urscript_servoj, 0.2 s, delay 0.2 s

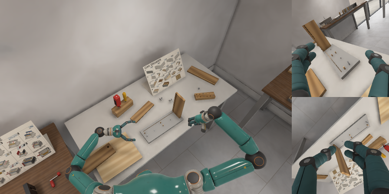R joints 92 110 -45 116 119 -85 -45, 416 -332 335, 27 23 -94, 9 96 26, 17, tips 0 -18 146, 12 17 146, -12 16 147. L joints 54 55 -32 96 136 -54 -13, 496 60 182, -1 -99 -16, -87 9 -48, 111, tips 0 65 145, 12 -63 147, -12 -63 147. Torso joints 430. Base. Camera -123 29 1403, 60 -6 -80, -13 -99 -2
servoj([1.6114, 1.9125, -0.7797, 2.0268, 2.0772, -1.4813, -0.7782]) # right
rq_move(220) # right
set_thumb([0.000, -0.018, 0.146]) # right
set_index([0.012, 0.017, 0.146]) # right
set_middle([-0.012, 0.016, 0.147]) # right
servoj([0.9474, 0.9577, -0.5562, 1.6801, 2.3740, -0.9457, -0.2315]) # left
rq_move(30) # left
set_thumb([0.000, 0.065, 0.145]) # left
set_index([0.012, -0.063, 0.147]) # left
set_middle([-0.012, -0.063, 0.147]) # left
set_torso([0.430])
set_base([0.000, 0.000, 0.0000])

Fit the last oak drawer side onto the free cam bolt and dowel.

servoj([1.6125, 1.9124, -0.7787, 2.0265, 2.0776, -1.4828, -0.7778]) # right
rq_move(219) # right
servoj([1.0733, 1.0112, -0.5808, 1.5103, 2.3231, -1.3994, -0.5722]) # left
rq_move(29) # left
set_index([0.012, -0.064, 0.147]) # left
set_middle([-0.012, -0.064, 0.147]) # left
